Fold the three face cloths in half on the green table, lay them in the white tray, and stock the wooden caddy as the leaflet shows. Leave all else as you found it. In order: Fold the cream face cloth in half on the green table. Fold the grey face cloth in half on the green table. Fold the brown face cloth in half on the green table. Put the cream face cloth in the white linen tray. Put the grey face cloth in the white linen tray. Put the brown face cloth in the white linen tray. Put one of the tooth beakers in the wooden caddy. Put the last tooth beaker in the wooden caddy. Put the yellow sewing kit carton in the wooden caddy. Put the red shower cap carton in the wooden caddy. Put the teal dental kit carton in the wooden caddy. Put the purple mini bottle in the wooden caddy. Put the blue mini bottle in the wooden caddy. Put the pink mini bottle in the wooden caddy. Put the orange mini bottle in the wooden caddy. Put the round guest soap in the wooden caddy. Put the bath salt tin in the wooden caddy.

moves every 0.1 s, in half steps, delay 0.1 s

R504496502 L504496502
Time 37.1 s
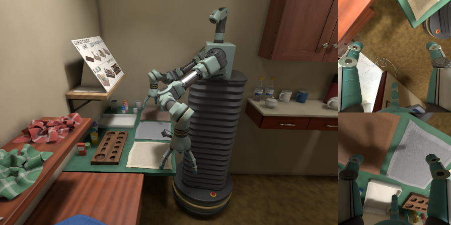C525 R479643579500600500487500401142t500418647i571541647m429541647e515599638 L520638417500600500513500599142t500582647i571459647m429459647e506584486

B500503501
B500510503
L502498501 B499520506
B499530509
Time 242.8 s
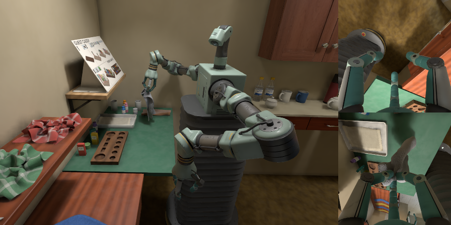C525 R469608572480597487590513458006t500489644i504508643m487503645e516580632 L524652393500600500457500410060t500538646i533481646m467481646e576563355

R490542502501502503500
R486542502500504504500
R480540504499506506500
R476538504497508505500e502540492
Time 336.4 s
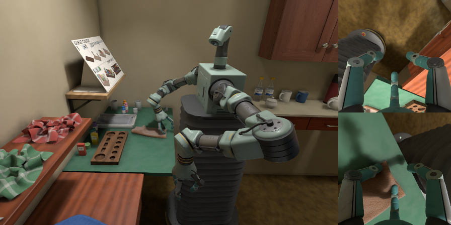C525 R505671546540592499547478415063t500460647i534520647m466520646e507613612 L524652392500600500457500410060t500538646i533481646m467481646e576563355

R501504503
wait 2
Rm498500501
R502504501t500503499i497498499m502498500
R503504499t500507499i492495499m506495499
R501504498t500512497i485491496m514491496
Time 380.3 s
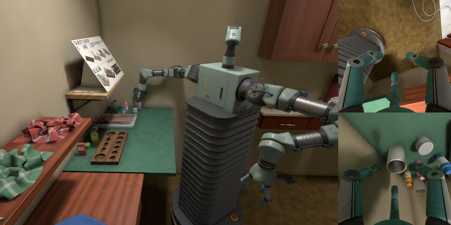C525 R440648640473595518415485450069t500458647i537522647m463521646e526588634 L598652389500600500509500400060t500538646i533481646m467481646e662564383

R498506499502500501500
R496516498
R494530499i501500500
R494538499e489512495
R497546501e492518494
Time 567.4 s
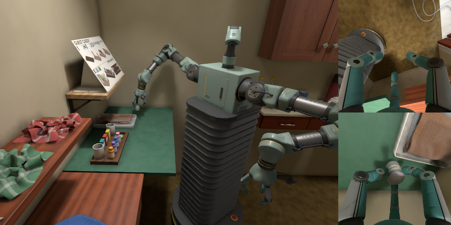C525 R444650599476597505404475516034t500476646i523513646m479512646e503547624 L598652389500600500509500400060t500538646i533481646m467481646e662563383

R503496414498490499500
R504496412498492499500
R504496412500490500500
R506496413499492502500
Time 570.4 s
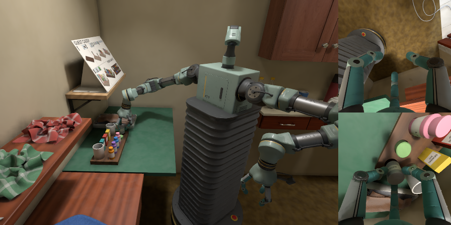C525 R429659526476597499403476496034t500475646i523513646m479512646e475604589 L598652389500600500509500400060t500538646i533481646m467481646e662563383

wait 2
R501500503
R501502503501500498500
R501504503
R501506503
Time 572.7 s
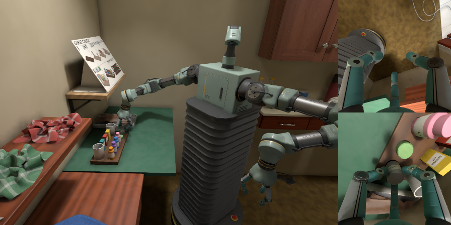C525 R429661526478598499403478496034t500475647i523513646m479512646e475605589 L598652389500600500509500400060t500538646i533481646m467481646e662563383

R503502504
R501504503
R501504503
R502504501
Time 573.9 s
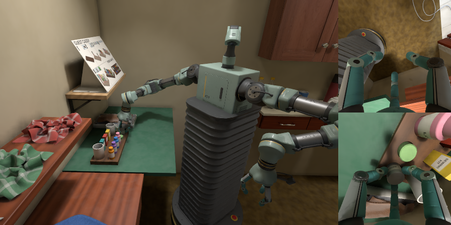C525 R430664526478597499403478496034t500475647i523513646m479512646e476606589 L598652389500600500509500400060t500538646i533481646m467481646e662563383

R502498501
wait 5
Ri489496496m510495495
Rt500503499i495498498m505497498
Rt500499500i501500500m500500501
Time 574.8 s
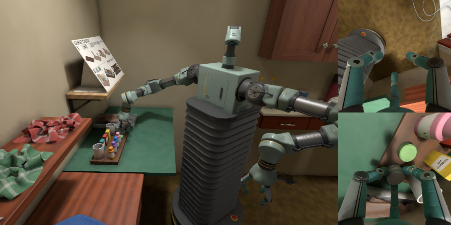C525 R430664526478598499403478496034t500475647i523513646m479512646e476606588 L598652389500600500509500400060t500538646i533481646m467481646e662563383

Rt500498500i502500500m499501500
Rt500497500i502501500m498501500
Rt500496500i503502500m497502500
Rt500495500i504503500m495503500
Ri502502500
hold
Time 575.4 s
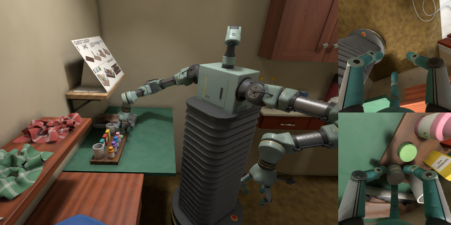C525 R430664526478598499403478496044t500470647i527515646m475514647e476606588 L598652389500600500509500400060t500538646i533481646m467481646e662563383

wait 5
R501498503
hold
hold
R501486503
R503474504
R511456505
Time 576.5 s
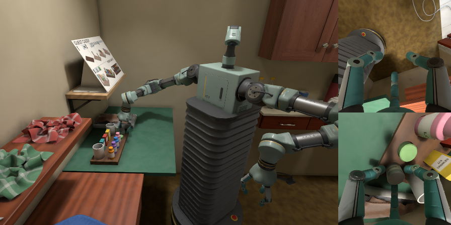C525 R429664526478598499403478496048t500468647i528516646m472516646e476606589 L598652389500600500509500400060t500538646i533481646m467481646e662563383

R520446505
R531440509
R538442513t500496500i503502500m496502500
R546450516502502501500t500491500i507504500m493505500
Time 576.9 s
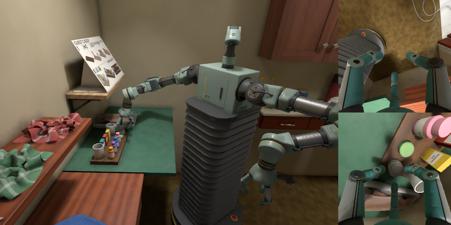C525 R433655527478597499403478496048t500468647i528516646m472516646e475600592 L598652389500600500509500400060t500538646i533481646m467481646e662563383

R552458522t500496500i503502500m497502500
R555464523t500491500i508505500m492505500
R559468525t500497500i503502500m496502500
R559470525499500502500t500489500i510506500m490506500
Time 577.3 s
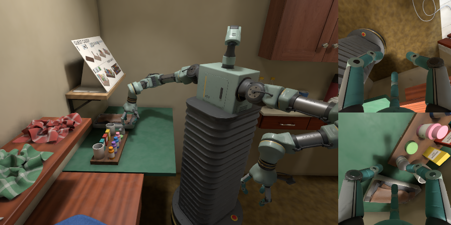C525 R441648530477597500403477497064t500459647i534520646m466520647e477594598 L598652389500600500509500400060t500538646i533481646m467481646e662563383

R560470528t500497500i503502500m497502500
R560470528499502502500t500490500i509505500m491505500
R560468528t500497500i503502500m497502500
R559470525t500489500i510506500m490506500
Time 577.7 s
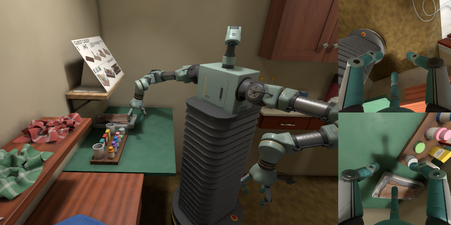C525 R450644534476597500403476497077t500453647i540523647m460523647e479590603 L598652389500600500509500400060t500538646i533481646m467481646e662563383

R557470524t500497500i503502500m497502500
R549474522t500490500i509505500m491505500
R540480518500502500500t500485500i514508500m486508500
R523488512t500477500i521512500m480512500
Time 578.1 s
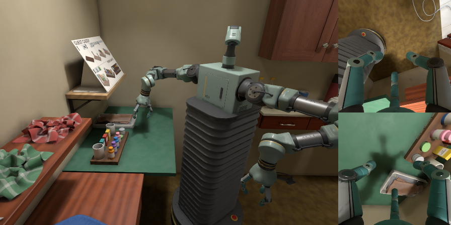C525 R460639538476597500403476498094t500445647i547528647m453528647e482584608 L598652389500600500509500400060t500538646i533481646m467481646e662563383

Rt500482500i519511499m481511499
Rt500488499i512507499
R502498501t500494500
Rt500496499
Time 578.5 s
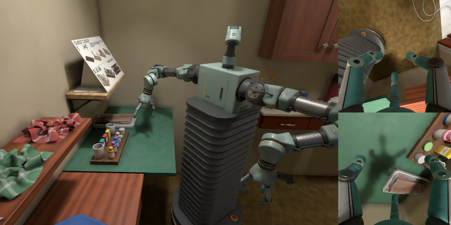C525 R462638540476597500403476499142t500421647i570541646m430541646e483582609 L598652389500600500509500400060t500538646i533481646m467481646e662563383

Rt500499500
hold
hold
hold
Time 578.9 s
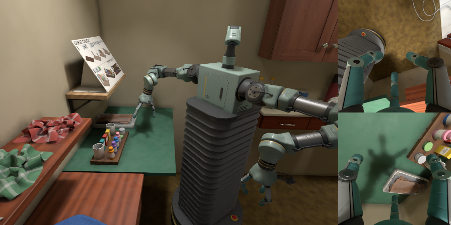C525 R462638539476597500403476498142t500418647i571541646m429541646e483582609 L598652389500600500509500400060t500538646i533481646m467481646e662563383

hold
hold
hold
hold
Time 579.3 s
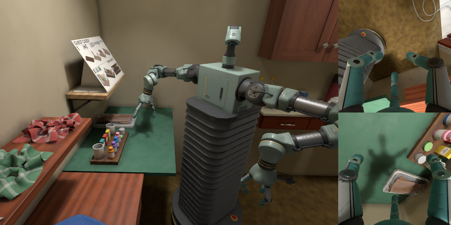C525 R462638539476597500403476498142t500418647i571541646m429541646e482582609 L598652389500600500509500400060t500538646i533481646m467481646e662563383

hold
hold
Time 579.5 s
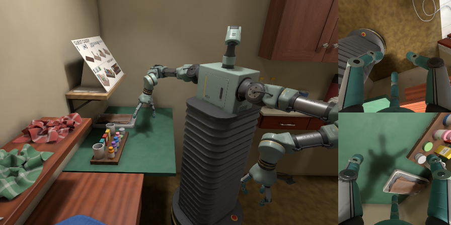C525 R462638539476597500403476498142t500418647i571541646m429541646e482582609 L598652389500600500509500400060t500538646i533481646m467481646e662563383

hold
hold
hold
hold
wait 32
done
